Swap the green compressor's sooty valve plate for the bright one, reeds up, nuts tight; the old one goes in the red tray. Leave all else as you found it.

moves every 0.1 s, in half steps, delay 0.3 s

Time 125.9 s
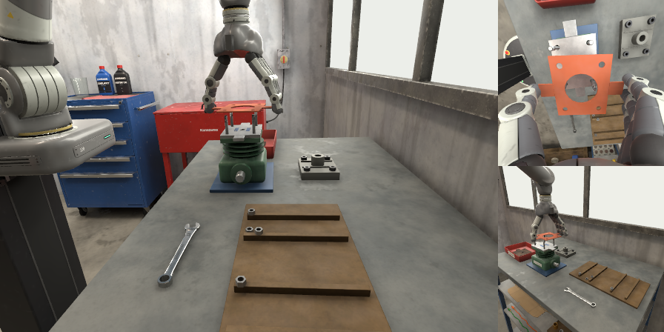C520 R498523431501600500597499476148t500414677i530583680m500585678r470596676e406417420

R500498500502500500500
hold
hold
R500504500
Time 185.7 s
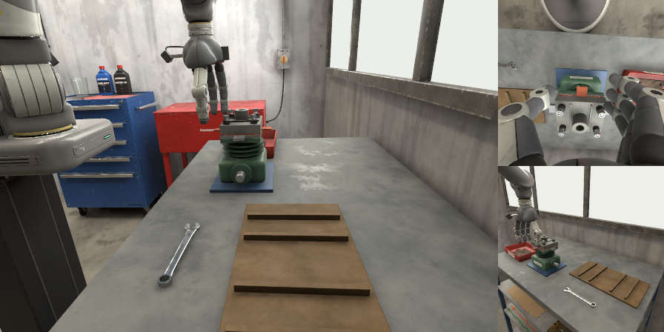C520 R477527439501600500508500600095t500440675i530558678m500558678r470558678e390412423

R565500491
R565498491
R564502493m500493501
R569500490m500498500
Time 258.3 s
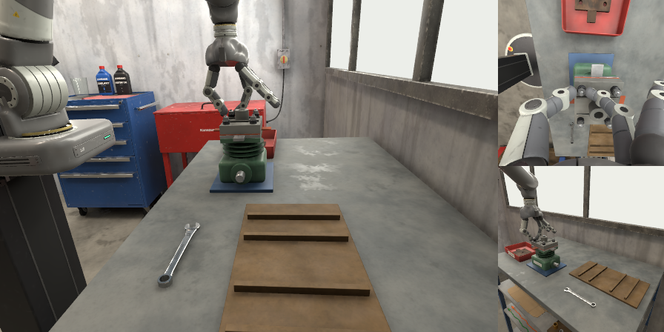C520 R490527450500600500599500489014t500480676i530623658m500517679r470625657e404416426

Rt500511495i500498501m500478491r500497503
Rt500519490i500495504m500467483r500493506
R500502498500502500500t500522489i500492506m500465481r500491508
R500500498500520500500i500494505m500465481r500492506
R500500498500540500500i500496503r500492506
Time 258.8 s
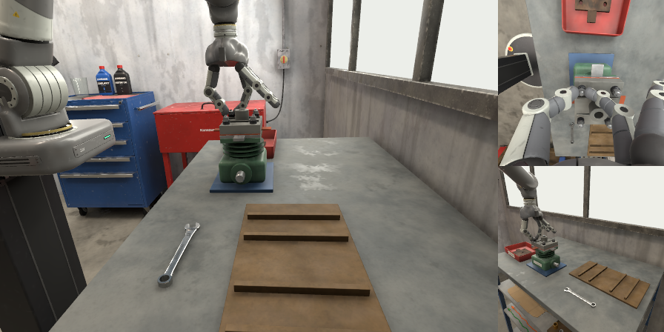C520 R490527450500600500599500489010t500484676i530623659m500517678r470625657e404416426

R500500498500546500500i500498501r500493505
R500500500500544500500
R500500500500528500500i500498501
Ri500495503r500501499
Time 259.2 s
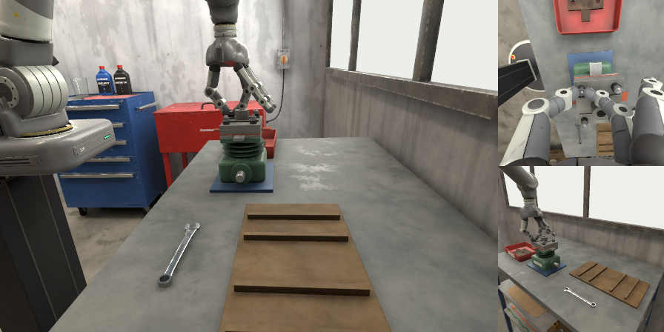C520 R490527450500600500596500473006t500485675i530611669m500514677r470611668e404416426

hold
Ri500495503
Rt500516492i500498501m500473487r500503498
R500500498t500506498i500501499m500490497r500502499
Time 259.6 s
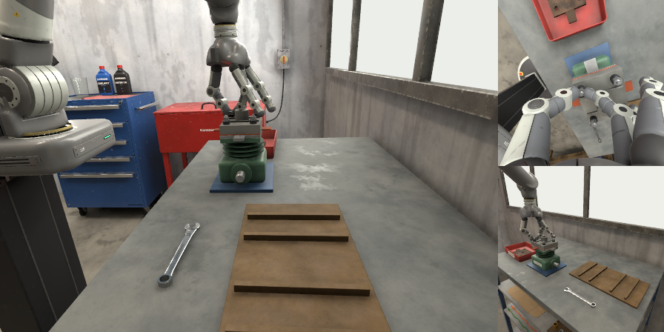C520 R490527450500600500589500453006t500485675i530607671m500514677r470605672e404416427

R500500498500498500500t500499500i500503498m500501500
Rt500498500m500502500r500502499
Rt500497500m500503500
Rt500497500m500503500
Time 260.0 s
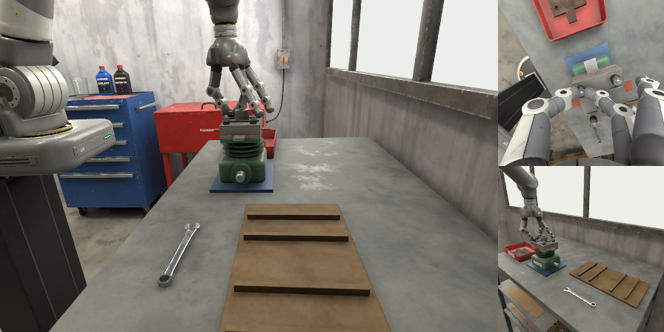C520 R490527450500600500589500454008t500484675i530604672m500515678r470603673e404416427

Rt500495500i500509494m500504500r500510493
Rt500495500i500514490r500509494
Ri500514490m500503500r500513490
R500500500502474500500i500510492r500512490
R500500500502440500500i500506495
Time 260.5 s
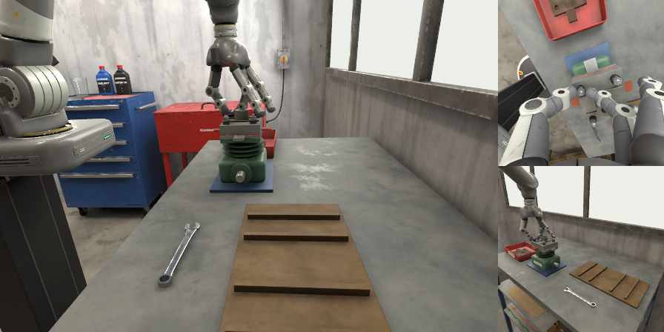C520 R490528450500600500589500454016t500480675i530608670m500519678r470607671e404416427

R500500500500424500500r500509492
R500498500500420500500i500504496r500508493
R500498502500418500500i500502498r500505496
R500500500500420500500i500502498r500505496e503502484
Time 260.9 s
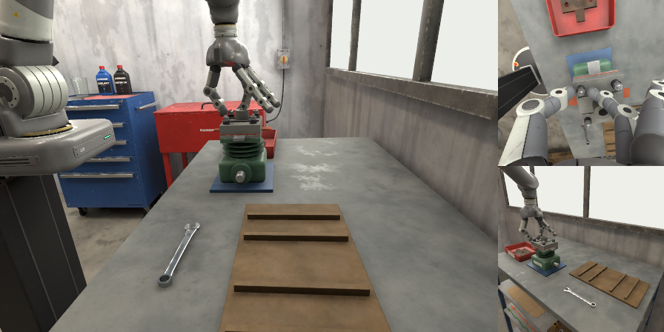C520 R490528450500600500595500468022t500476675i530622660m500522678r470617664e404416426

R498500500500444500500i500504497r500502498
R500500498500478500500
R500500500i500502498r500502498
hold
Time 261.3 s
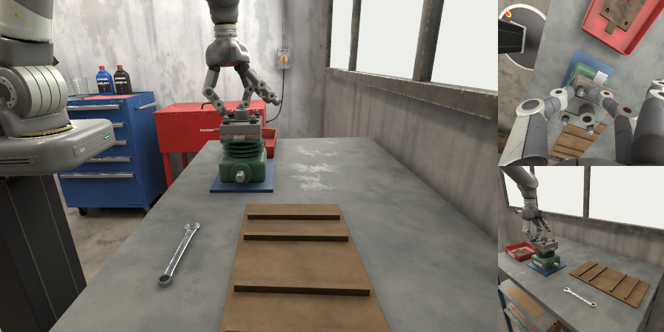C520 R490527451500600500593500537023t500476675i530622659m500522678r470624658e405417424

Rm500499500r500502498
Rt500504500m500496500
hold
Rm500496500
Rt500504500m500496500r500503497
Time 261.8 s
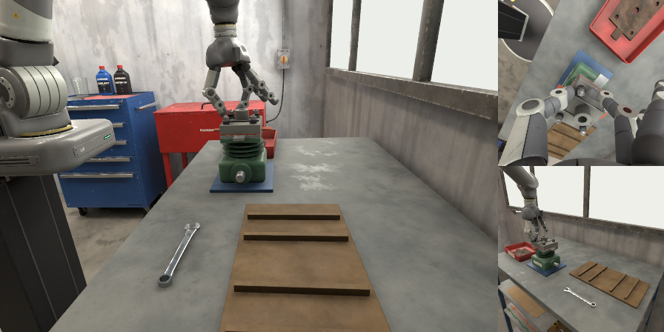C520 R490527450500600500589500546023t500476675i530625657m500522678r470622659e405417423

Rm500496500
Rt500504500m500496500
Rt500504500m500501500
Rt500505498i500498502m500491496r500503497
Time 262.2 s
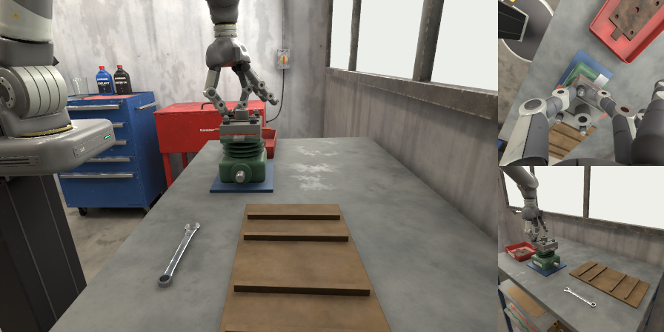C520 R490527450500600500589500546013t500481675i530625657m500517678r470621660e405417423

Rt500513494i500493506m500477489r500499500
Rt500521489i500493506m500465481r500496503
R500500500500518500500t500521489i500492506m500465481r500494505
R500500500500544500500t500521490i500492506r500495503
R500498500500556500500i500492506r500497502
R500498500500560500500i500492505r500497502
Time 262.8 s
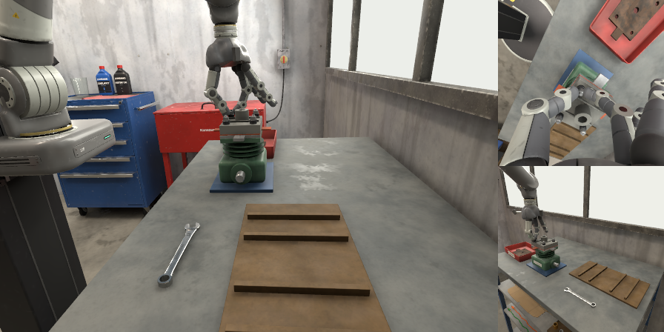C520 R490528450500600500589500546007t500484675i530620661m500514677r470616665e405417423

R500500500500560500500i500492505r500493504
R500498500500558500500i500492505r500494504
R500498500500542500500i500492505r500495503
Ri500493504r500496502
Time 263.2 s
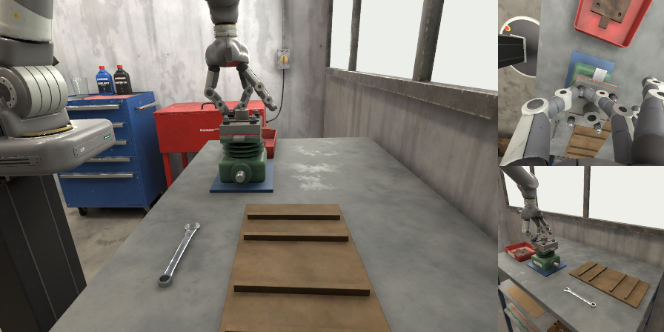C520 R490528450500600500600500508007t500484675i530610668m500514677r470610669e404416425

hold
hold
Ri500498501r500497501
hold
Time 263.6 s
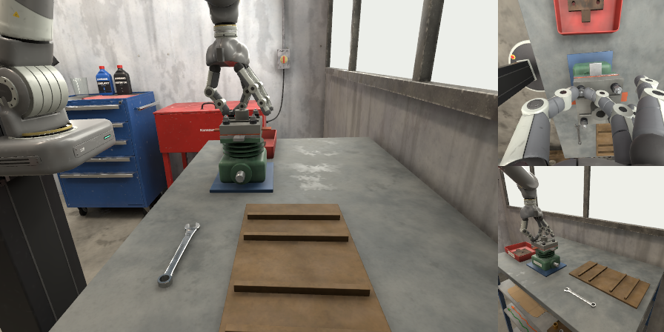C520 R490527450500600500598500478007t500484675i530601674m500514677r470603673e404416426

Rr500496502
Rr500496502
R500498498500502500500
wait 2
R500498500500500500500t500514494m500477490
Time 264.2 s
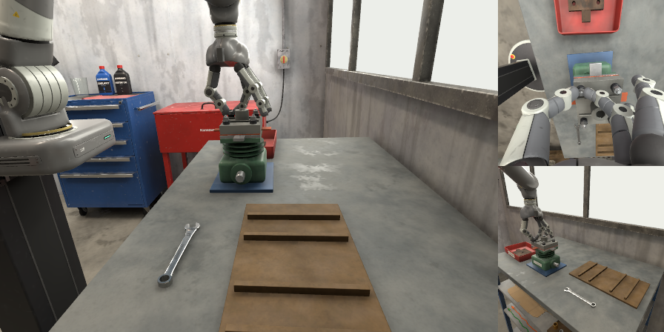C520 R490527450500600500598500479007t500484675i530598676m500514677r470596676e404416426

Rt500503499m500494498
R500498500500500500500t500499500m500501500
Rt500498500m500502500
Rt500497499m500503499
Rt500497499m500503499
Rt500497500
R498500500500498500500i500509495m500503500r500510495
R498500500500482500500t500498501i500516491m500503501r500517491
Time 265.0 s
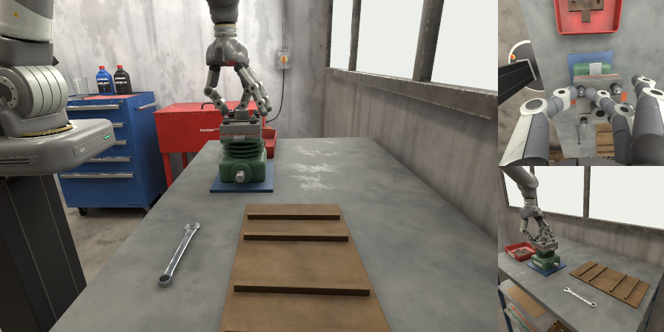C520 R490527450500600500598500479013t500481675i530598676m500517678r470595676e404416426

R500500500500462500500t500498501i500516490r500522486
R500500498500466500500t500498501i500512491r500517487
Ri500506495
Rr500508493
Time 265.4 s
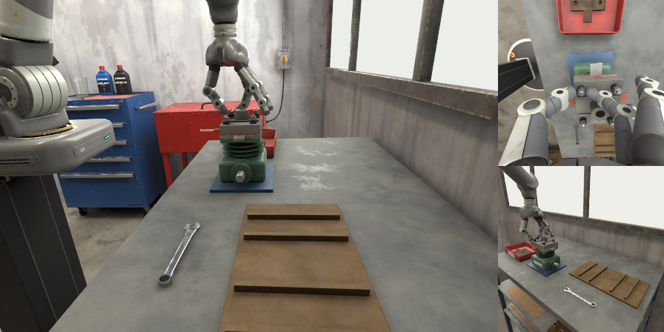C520 R490527450500600500599500485019t500478675i530606671m500520677r470605672e404416426

Rt500499500i500506495
Rt500502500i500511491m500499500r500508493
Rt500505500m500496500
hold
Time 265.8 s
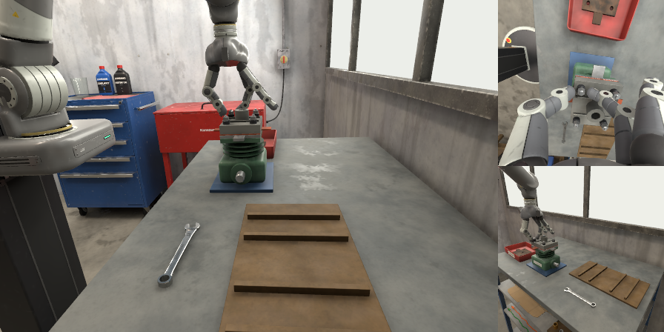C520 R490527450500600500600500500021t500477676i530614666m500521678r470617664e404416425

Rt500505500m500496500
Rt500505500m500496500
Rt500505500m500496500
Rt500501500m500499500
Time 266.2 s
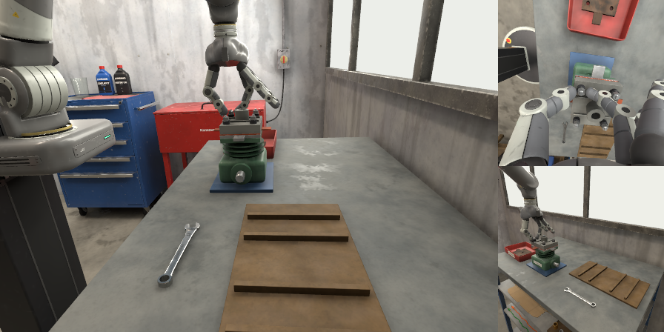C520 R490527450500600500600500500015t500480676i530623658m500519678r470621660e404416425

Rt500510495i500498502m500485493r500501499
Rt500518491i500494505m500472486r500497502
Rt500523488i500490508m500465481r500493505
R500500500r500493505
R500500500500518500500t500522489i500492506r500496503
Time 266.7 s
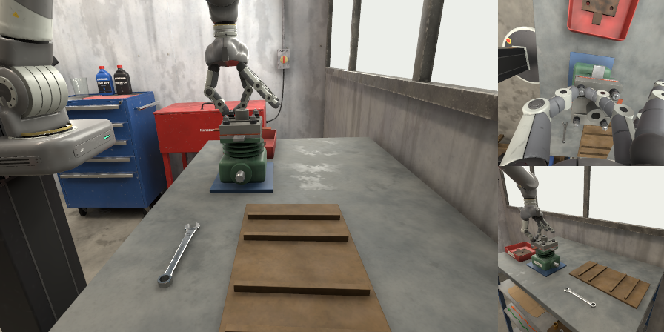C520 R490527450500600500600500500008t500484676i530624658m500515677r470621661e404416425

R500500500500544500500i500492505r500499501
R500500500500558500500i500492505
R500500500500562500500i500492505r500501499
R500500500500544500500i500492505
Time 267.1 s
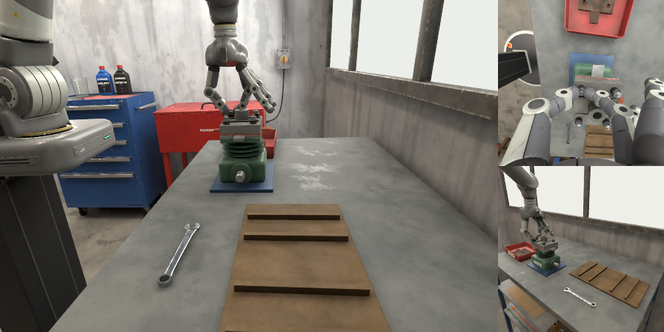C520 R490527450500600500600500494006t500485675i530614666m500515677r470608670e404416426

Ri500492505
R500500500500504500500r500497502
Rr500495503
Rt500520491i500499500m500469484r500496502
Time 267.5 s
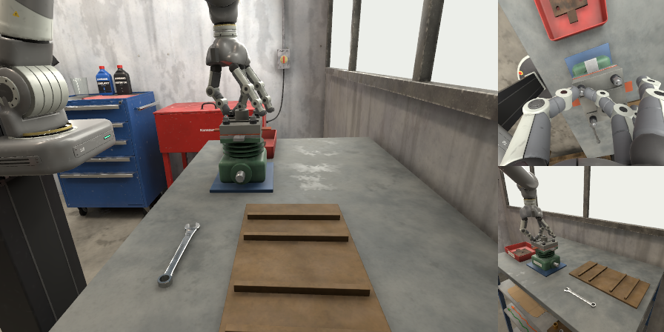C520 R490527450500600500589500454007t500485675i530603673m500515677r470608670e404416427

R500500500500500500500t500509496m500485494r500500499
Rt500499500i500501499m500500501r500504498
R500500500500500500500t500498500m500501500
Rt500497500m500502500r500502499
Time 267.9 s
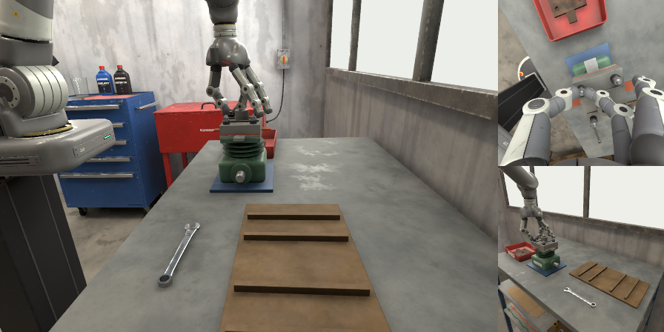C520 R490527450500600500589500454007t500485675i530598675m500515677r470604672e404416427

Rt500497500m500503499
Rt500494500i500510495m500505500r500505496
Ri500516490r500511492
Ri500515490m500502500r500511492
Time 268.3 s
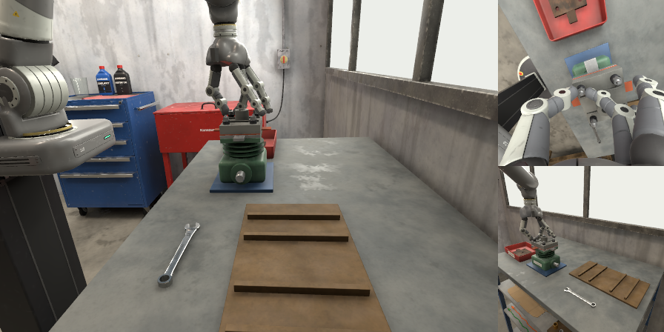C520 R490527450500600500589500454012t500482675i530599674m500517678r470608670e404416427

R500486500t500492500i500512491m500507500r500516487
R500460500t500484500i500510492m500515500
R494442499t500477500i500507494m500522500
R482436497t500473500i500505496m500526500
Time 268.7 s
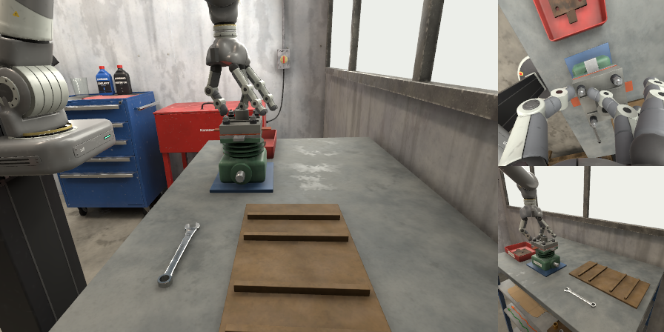C520 R490527450500600500589500454022t500476676i530615665m500522678r470612667e404416427

R465434494t500474500m500525500r500503497
R443432490r500503497
R433434488t500489500m500509500
R437440489r500507494
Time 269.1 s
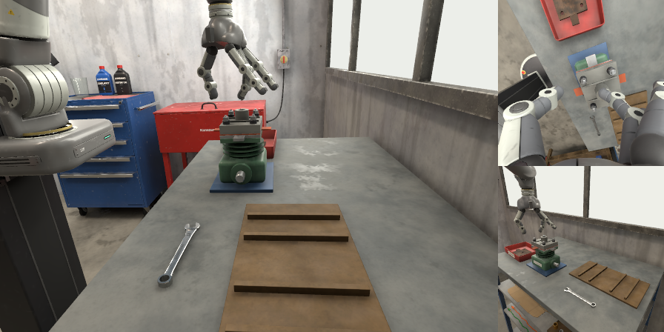C520 R488516450500600500589500454064t500456676i530623658m500543678r470619662e397414428

R451454491r500507494
R468470496r500505496
R482486497r500503497
R494496497r500501499
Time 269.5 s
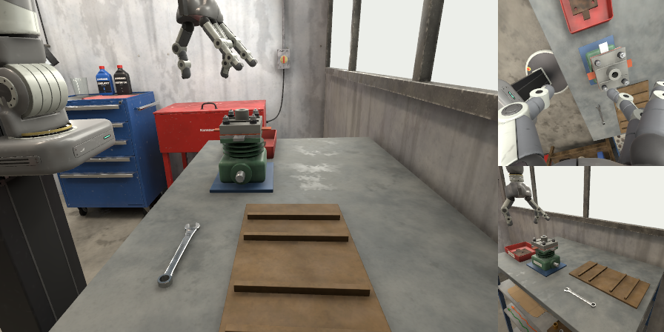C520 R475502448501600500589499454098t500438676i530625657m500560678r470619662e379411433

hold
R500500500
hold
hold
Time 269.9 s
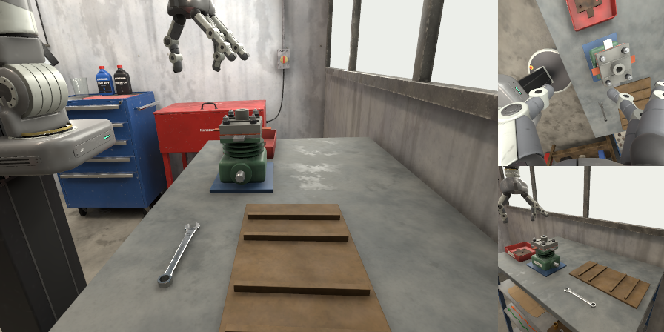C520 R470497447500600500589500454099t500437676i530625657m500560678r470624657e373411434

hold
hold
hold
hold
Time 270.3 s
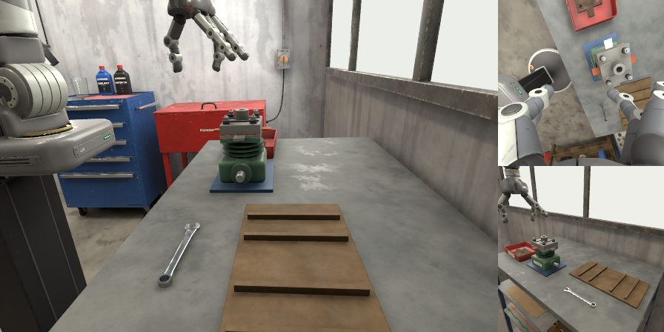C520 R470497447500600500589500454100t500437676i530625657m500560678r470625657e374411434

hold
hold
hold
hold
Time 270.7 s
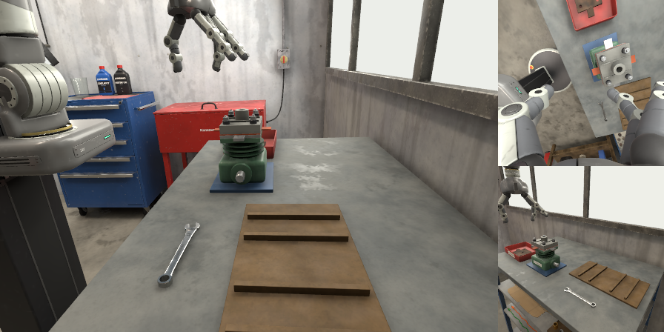C520 R470497447500600500589500454100t500437676i530625657m500560678r470625657e374411434

done
